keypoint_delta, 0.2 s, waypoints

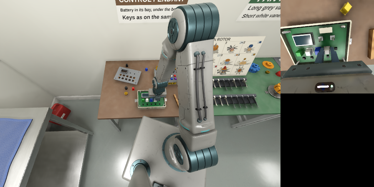R 110 742 351, 0 100 0, 100 0 3, 20. Base. Camera 785, 0 88 47, 100 0 0

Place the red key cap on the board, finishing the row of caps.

R500480501500500498500500498 B500500500
